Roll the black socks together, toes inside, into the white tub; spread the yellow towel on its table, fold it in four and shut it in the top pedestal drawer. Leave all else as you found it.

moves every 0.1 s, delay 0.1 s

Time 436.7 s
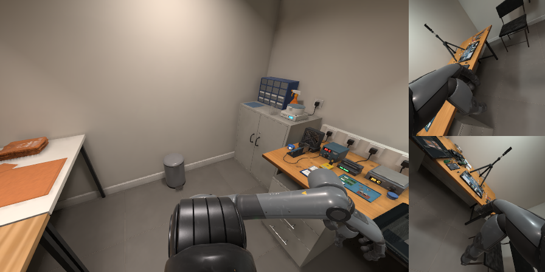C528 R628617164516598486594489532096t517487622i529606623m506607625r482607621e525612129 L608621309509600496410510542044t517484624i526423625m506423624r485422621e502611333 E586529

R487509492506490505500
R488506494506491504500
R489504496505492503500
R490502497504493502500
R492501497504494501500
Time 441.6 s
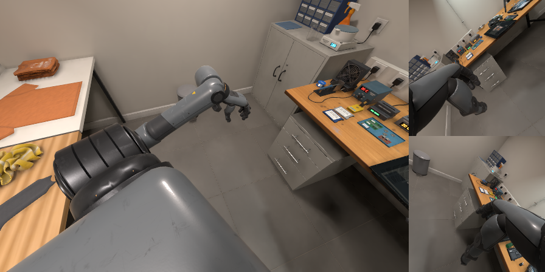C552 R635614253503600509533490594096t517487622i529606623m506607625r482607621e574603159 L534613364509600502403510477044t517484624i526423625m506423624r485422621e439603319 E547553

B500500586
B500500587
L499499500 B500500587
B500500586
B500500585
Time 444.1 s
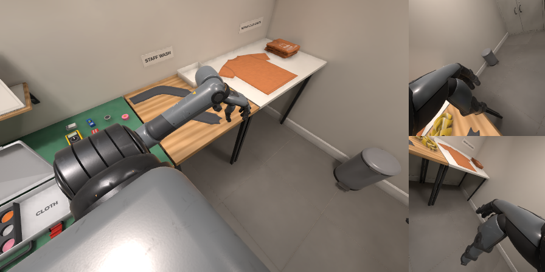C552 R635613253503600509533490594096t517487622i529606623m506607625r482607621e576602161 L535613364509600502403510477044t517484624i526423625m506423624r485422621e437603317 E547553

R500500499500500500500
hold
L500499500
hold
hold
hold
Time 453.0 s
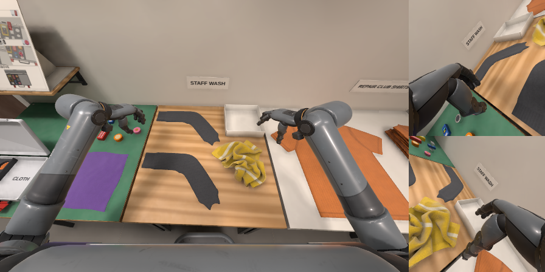C552 R564619351496600507452492587088t517495624i528597626m506602625r483601621e601605248 L431619361504600507449508415043t517483623i526423625m506423624r485424621e399602257 E500553

R470512509500498500500i500497500m500495500r500495500 L506512526500502500500m500502500
R470513510t500503499i500496500m500493500r500495500 L506513528500502501500r500501500
R469513511500499500500t500504500i500496500r500495500 L507513528500502501500
R470513511500499499500t500505500i500497500m500495500r500495500 L507512527500501500500m500499500
R470513510499499499500t500506500i500496500m500495500r500495500 L506512527500501500500i500501500m500501500
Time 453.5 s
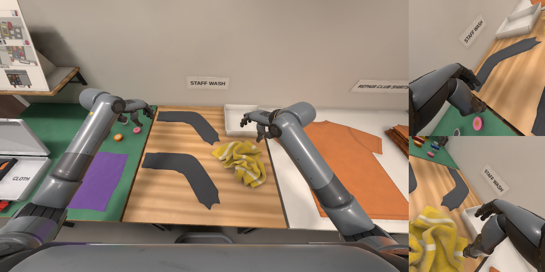C552 R549626356496600506450493586078t517499624i528593625m506595625r483594621e596608254 L435626374504600506446507416041t517481623i526424625m506424624r485424621e402601268 E500553

R470512509499499500500m500493500r500495500 L507512527500502500500m500499500
R470512510500499500500t500505500i500496500m500495500r500495500 L507513527500502501500t500496500i500503500m500501500
R470513510500499500500t500505500i499494500m500495500r500495500 L507513527500502501500t500499500i500501500m500501500r500501500
R469512510500499500500i500496500m500495500r500495500 L506512527t500497500i500502500
R470512510500499500500t499507500i499495500m500493500r500495500 L506512527500501500500t500501500i500499500
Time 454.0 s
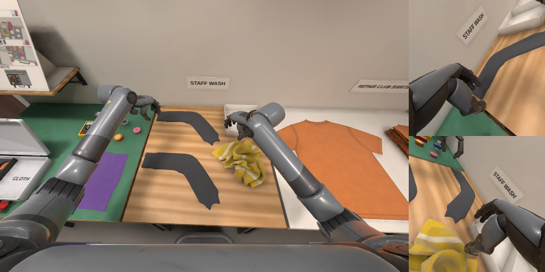C552 R531634362497600505448495585062t517507624i527586625m506586625r484586621e585610265 L438634391503600505443505418037t517480623i526426625m506425624r485425621e411597284 E500553

R470513510500499500500t499504500i500496500m500495500r500495500 L506513527499502500500
R470513510499499500500t500506500i499494500m500495500r500495500 L507512527i500500499m500499500r500501500
R470512510499499500500t500504500i499494500m500495500r500495500 L507512527500501501500i500501500m500501500
R472511509500499500500t500504500m500495500r500495500 L506512525500501501500
R482507505t500504500i499494500m500495500r500495500 L504507516
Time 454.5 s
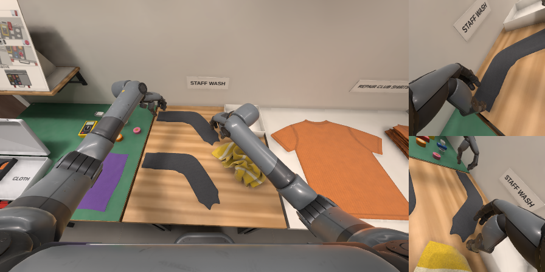C552 R516640367498600503447496585048t517514624i526579625m506579625r485579621e577611272 L442640404503600503441504419038t517480623i526427624m506425624r485426621e420590296 E500553

Rt500504500
Rt500504500
Rt500505499i500496499m500498499
Rt500501500i500500499m500499500
Ri500501500
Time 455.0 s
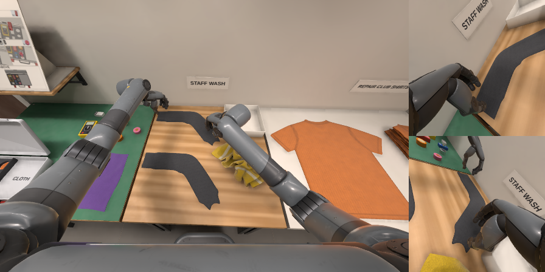C552 R511642369498600504446496584036t517520623i526572625m506573624r485574621e574611274 L443642409502600503441504420037t517480623i526427625m506426624r485426621e424586301 E500553

Rt500499500
R501500500 L499500500
hold
L500500500500501500500
hold
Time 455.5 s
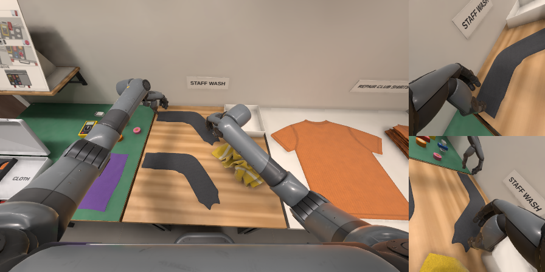C552 R512642369497600504446496584037t517520623i526574625m506573625r485574621e574611274 L442642409502600503441504420037t517480623i526427625m506426624r485426621e424586301 E500553

hold
R500510500 L500509500
R500519500 L500518499
R500520500 L500519500
R500515500 L501516500
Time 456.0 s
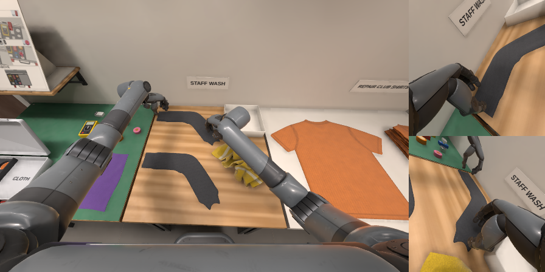C552 R512646369498600503446496584037t517520623i526574625m506573625r485574621e573611273 L442646409502600503440504420037t517480623i526427625m506426624r485426621e426586302 E500553

R500513500 L501513500
R500511500 L500511499
R500506500 L500507500
R500502500
Lt500499500
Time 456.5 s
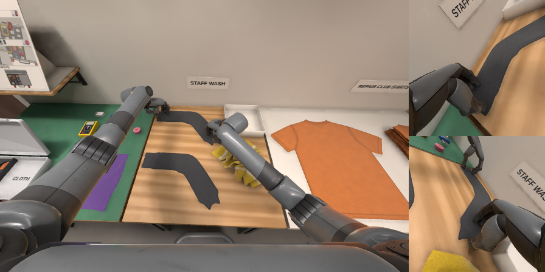C552 R512652369497600504446496584037t517520623i526574625m506573625r485574621e573612272 L443652409502600503440504420037t517481623i526427625m506426624r485426621e429585303 E500553

hold
hold
R500503500t500500501 L500504500t500499501
R500505500 L500506500
R500506500
hold
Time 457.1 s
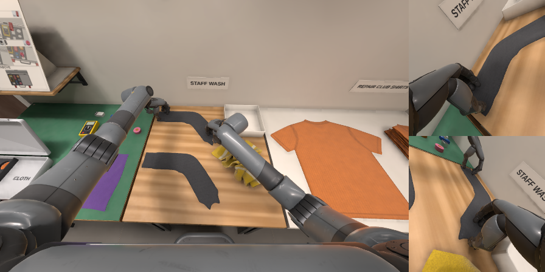C552 R511652370497600504446495584036t516521624i526574625m506573625r485574621e572612273 L443652409502600503440504420037t516480624i526427625m506426624r485426621e429585305 E500553

hold
R500506502t501503500i500498500m500499500r501494500 Lt501497500i500501500r500504500
R499506502t501511498i499494499m500497499r501493500 L500507501t501489498i500505499m500502500r501506500
R499506502t502523494i499488497m500494498 L501506502t502478495i499511498m500505499
R498505503t504534488i499482495m500491497 Lt503467489i499517495m500509497
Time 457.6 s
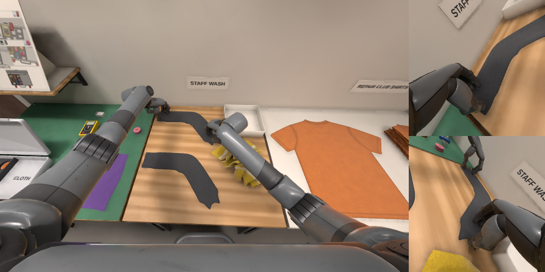C552 R511653370498600503446496584025t517528622i525568624m506570624r486568621e572612273 L443653410502600503440504420025t517472623i525432624m506428624r485431621e430584305 E500553

R498504504t503529490i499485496m500491498r500498500 L501504503t503471489i499516495m500509497r500503500
R499502502i499489497m500493499r500497500 Li499512496m500508498r500504500
R500501501i499490497m500494499r500496500 L501501500t502489496i499510498m500506500r500504500
Rt502513494i499488496m500494499r500495500 L501501501t502488495i499511497r500504500
R499502502t502514494i499486496m500493499r500495500 L501501502t502487494i499512496m500506499r500504500
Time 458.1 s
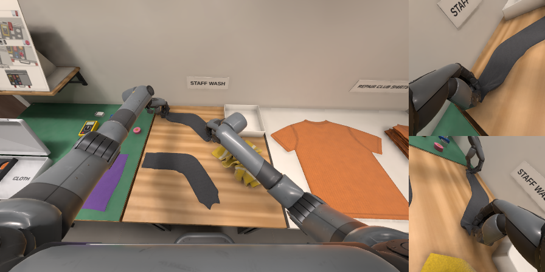C552 R511653371497600504446495584000t519546618i525561623m506562622r486564621e572612273 L443653410502600504440504420000t518454618i525440622m506436622r486436621e431583305 E500553

R499501502r500496500 L501502502t502485493i499514495m500507498r500504500
R499501502t502515493i499485495m500493498r500497500 L501501502m500507498r500503500
R499502502t502517492i499484494m500493498r500497500 L501501501t502484493m500507498r500503500
R499502502m500493498r500497500 L502501502i499515495m500507498
R499501502
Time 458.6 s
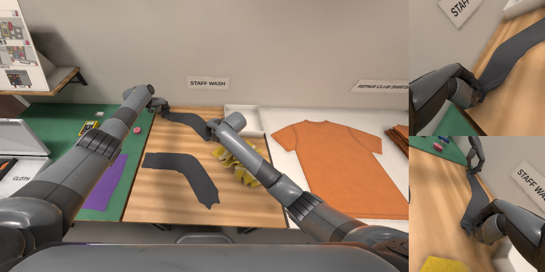C552 R510653371497600504446495584000t518545619i525560623m506559623r486558621e571612274 L444653411502600503440504420000t518454618i525440623m506438623r486441621e432582307 E500553

Rt503518491i499483494m500493497r500498500 Lt502483491i499516494m500508497r500501500
Rt503519491m500493497 Lt503482491i499516494r500502500
Lm500508497
Ri499483493m500492497r500499500
R500500500t503520490r500498500 L500500500t503481491i499517493m500508497
R500488496i499482493 L500488497
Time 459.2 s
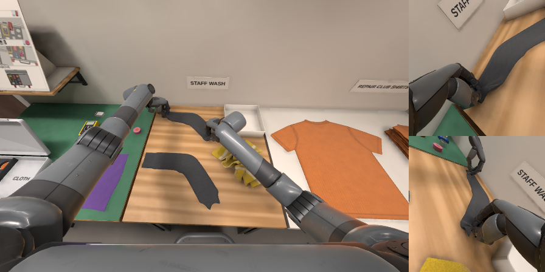C552 R510653372497600504446495584000t518545620i525559624m506559624r487556621e571611274 L444653411502600503440504420000t518455619i525441624m506439623r487444621e433581307 E500553

R500474492m500492497 L499474492m500509497r500501500e478523480
R499461486t503521490 L499461486
R500455480m500491496r500499500 L499454480
R501459472t504522489i498481492m500491496 L500458472t503480490i499518493
R500466464r500499500 L500466464
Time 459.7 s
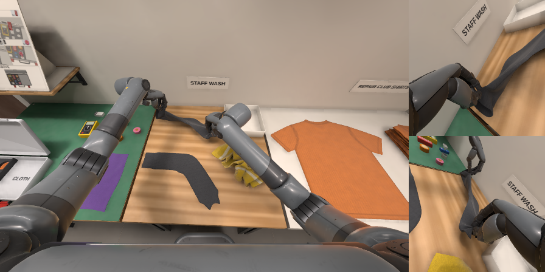C552 R510635364497600504446495584000t517546620i525559624m506558624r487554621e574611272 L444635404502600504440504420000t518454619i525440624m506439624r487444621e422590297 E500553

R499475461r500499500 L500475461
R500483463499499499500m500490496 L500482464r500501500
R500491476 L500491476i498519492m500510496
hold
Rt504522488r500499500
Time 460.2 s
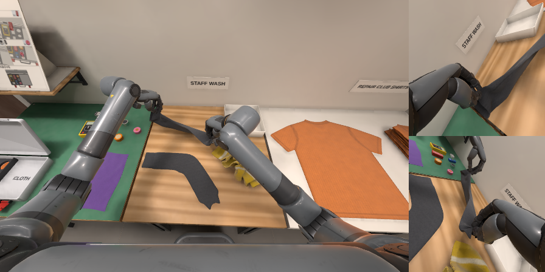C552 R510625348498600504446496584000t517546620i525558624m506558624r487553621e578614265 L444625387502600504440504420000t518454620i525440624m506439624r487445621e412599283 E500553

hold
R500500500
hold
R500499498 L501498499
R500499498 L501499499
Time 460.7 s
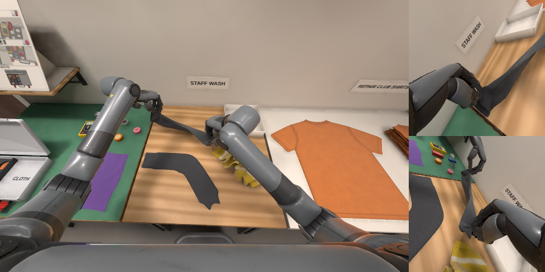C552 R510625348498600503446496584000t517546620i525558624m506558624r487552621e578614264 L444625387502600503440504420000t518454620i525440624m506439624r487445621e412599283 E500553

hold
hold
L500499500
hold
hold
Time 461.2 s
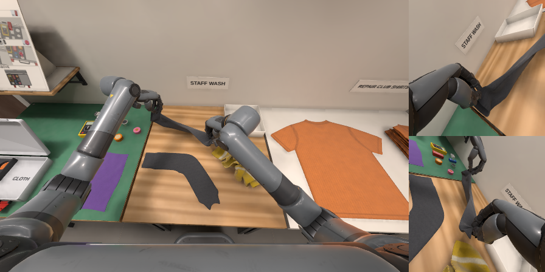C552 R510625347498600503446496584000t517546620i525558624m506558624r487552621e578614264 L444625387502600503440504420000t518454620i525440624m506439624r487445621e412599283 E500553

hold
B494500508
B483500525
R499499498 L499499497500499500500 B471499543
R497497495 L497497494 B465498554
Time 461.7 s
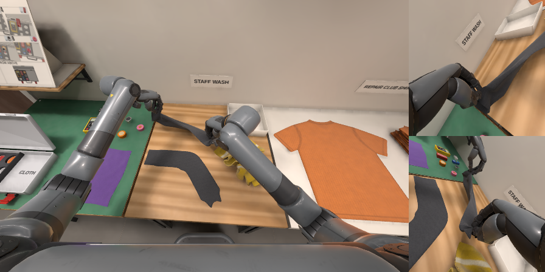C553 R510626347498600503446497584000t517546620i525558624m506558624r487552621e577614262 L444625386502600502440503420000t518454620i525440624m506439624r487445621e411598281 E500553

B467498551
L499499499 B475499536
L503501504 B488500515
R505503505 L506502506
hold
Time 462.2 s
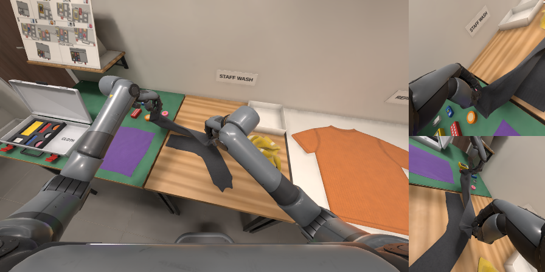C552 R510625347498600503446496584000t517546620i525558624m506557624r487552621e578614265 L444624387503600503441504420000t518454620i525440624m506440624r487445621e412599283 E500553

hold
hold
hold
hold
L500501501
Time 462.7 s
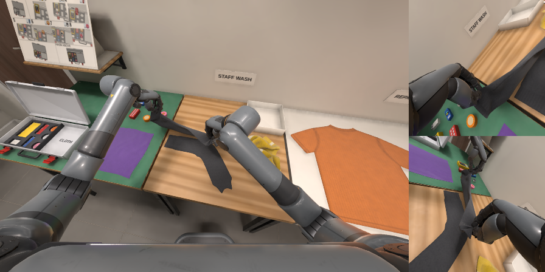C552 R510625347498600503446496584000t517546620i525558624m506557624r487552621e578614264 L444624387502600503441504420000t518454620i525440624m506440624r487445621e412599283 E500553

hold
hold
hold
hold
hold
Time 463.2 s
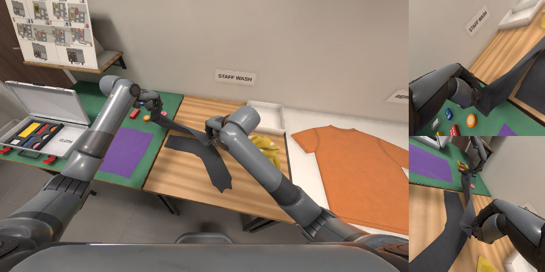C552 R510625347498600503446496584000t517546620i525558624m506557624r487552621e578614264 L444625387502600503441504420000t518454620i525440624m506440624r487445621e412599283 E500553

hold
hold
hold
hold
hold
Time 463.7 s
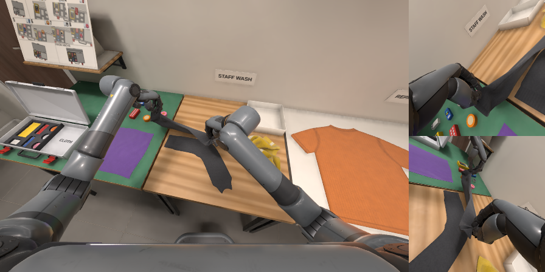C552 R510625347498600503446496584000t517546620i525558624m506557624r487552621e578614264 L444625387502600503441504420000t518454620i525440624m506440624r487445621e412599283 E500553

hold
hold
hold
R512501490501503500500 L516501496501503499500
R524502479502506501500 L534502493502506499500
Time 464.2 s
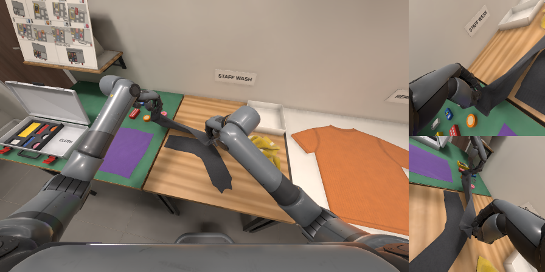C552 R512625345498600504447496585000t517546620i525558624m506557624r487552621e579614261 L447625386503600503439504421000t518454620i525440624m506440624r487445621e413599282 E500553

R532502473502508501500 L545501490502508499500
R535502470502509501500 L549501489502509499500
R533506468502510501500 L547506488502509498500
R528510468502509501500 L541510486502508498500
R514517471501506501500 L523517483501506498500
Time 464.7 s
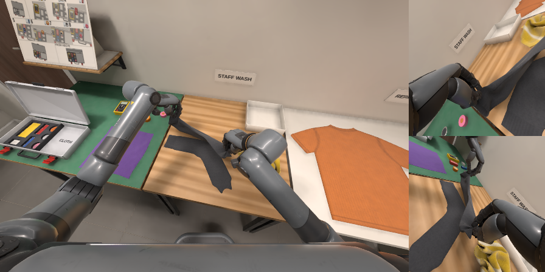C552 R529628329496600509462491592000t517546620i524558624m506558624r487552621e588614235 L471628380506600506428509431000t518454620i525440624m506440624r487445621e419603281 E500553

R501524475501503500500 L506523482501503499500
R491527479 L493528483
R486528482t504523488 L487528483500501500500
R486527485 L486527484
R488525486 L487524486
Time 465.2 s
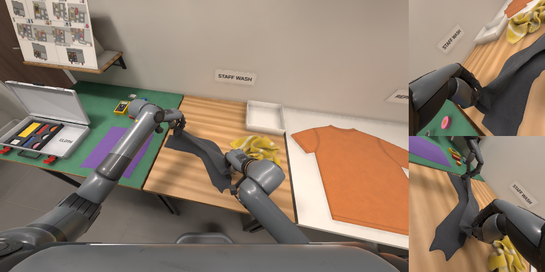C552 R525642318497599510465490593000t517546620i524558624m506558624r487552621e586612219 L469642371507599507426510434000t518454620i525440624m506440624r487445621e416609271 E500553

R490522488i498481492 L489521488
R492518490 L492518491t502482491i499517493m500508496
R495510495t503515493i499486495m500493497r500501500 L495511495t501487495i499514495m500507497
Rt501498500i500499499m500497498r500505500 Lt501489496i499513496m500506498
R500500500t500486503i501507501m500503499r499507499 L500500500t500495498i499509497m500504498r500498500
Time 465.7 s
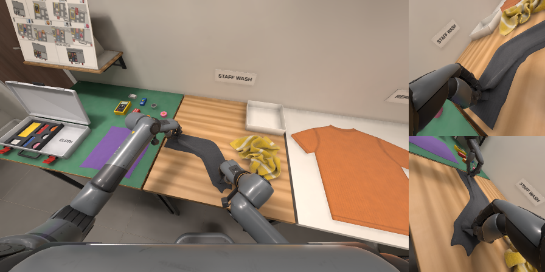C552 R521649314497599510465490593000t517547620i524554623m506558625r487552621e583612215 L465649367507599507426510434000t518455620i525440625m506440624r487445621e414610266 E500553

Rt500484504i501508501m500504500r499508500 Lt499505502i500503499m500501500r500495500
R500500500t500484504m500505501 Lt499512503i500499500m500499500r499493500
Rt500493502i500503501m500502501 Lt499513503i500497500
Rt500499500
Rt500499500i500502500m500502500r500503500 Li500497500m500498500r500498500
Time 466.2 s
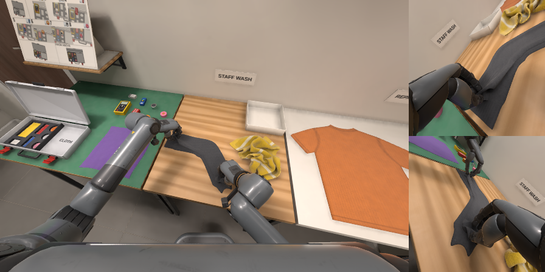C552 R521649314497599509465490593016t517530624i525562625m506562625r486561621e583612215 L465649366507600507426510434010t517466623i525439624m506439624r486439621e414610265 E500553

Ri500503500m500503500r500504500 Lt500504500i500496500m500496500r500496500
Rt500498500 L500500500
Lr500498500
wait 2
Rt500498500i500501500m500501500r500502500 Lt500503500i500497500m500497500r500497500
Rt500497500i500503500m500503500r500503500
Rt500497500
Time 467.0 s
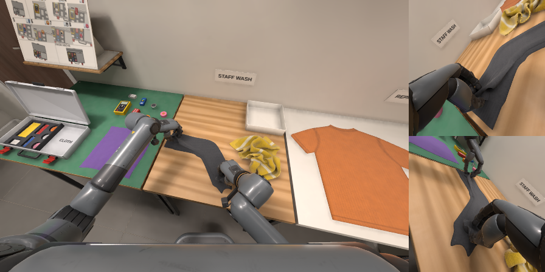C552 R521649314497599509465490593021t517528624i525565625m506566625r486566621e583612215 L465649367507600507426510434022t517472623i525434624m506434624r486434621e414610265 E500553

Rr500502500
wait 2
R501499499 L499499499
R503492495 L495492496
R507484492t500498500i500502500m500501500r500501500 L489484495t500503500i500497500m500497500r500497500
R514477500498501499500t500497500i500503500m500503500r500503500 L484477502499500501500
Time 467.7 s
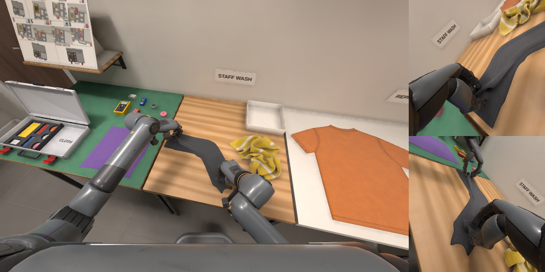C552 R522648313496599510465490593025t517526624i525568625m506568625r486568621e584611214 L464648366507600507426510434025t517474623i525432624m506432624r486432621e413610265 E500553

R520473512496501499500t500498500i500501500m500501500r500501500 L480473512497500502500
R524471522495500499500t500495500i500505500m500505500r500505500 L477470521497500503500t500505500i500496500m500495500r500496500
R526470526495499498500t500498500i500501500m500501500r500501500 L476470525496500504500t500503500i500498500m500497500r500498500
R525471525496500498500t500493500i501506500m500507500r499506500 L478471523497500504500t500506500i501494500m500494500r499494500
R521474520497500498500 L481474518498500503500
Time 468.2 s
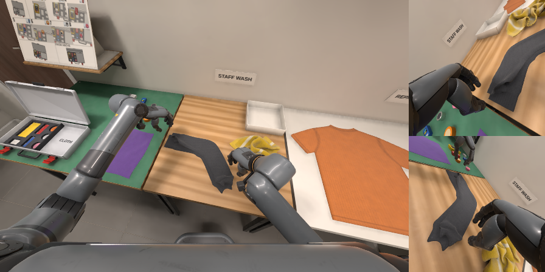C552 R534632321499600503465497594034t517521624i526572625m506572625r485572621e590612227 L452632374502600502425503434036t516479623i526427625m506426624r485427621e408601276 E500553

R512484511498500499500 L489485510
Ri500502500 L496495503
hold
hold
R500500500
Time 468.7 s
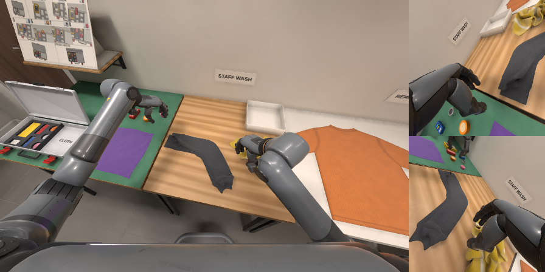C552 R539626325500600500465500594044t516516624i526577625m506577625r485577621e592612233 L448627378500600501425501434044t516483623i526423625m506423624r485423621e408598280 E500553

hold
R501501501 L500500501
R501501502 L500501501
hold
hold
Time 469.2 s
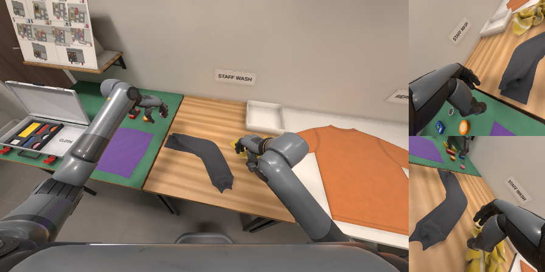C552 R539627326500600500465500594044t516516624i526577625m506577625r485577621e592612233 L448627378500600501425501434044t516483623i526423625m506423624r485423621e408598280 E500553

hold
R497502500502493499500 L498498497
R495503501503486498500 L496497494
R495503501503484497500 L494496492
R495503502504484497500 L494497492499500500500
R495504502504483498500 L495497492e498503494
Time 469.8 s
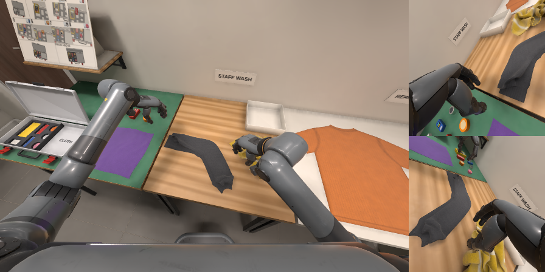C552 R537628327503600505447498585044t516516624i526577625m506577625r485577621e596609234 L446626376500600501425500434044t516483623i526423625m506423624r485423621e406598277 E500553

R495503502504483498500 L495496492
R495503501504483498500 L494497492
R494503501503483498500 L494497492
R494503502503484497500 L494496492
R495503502504484497500 L494496493
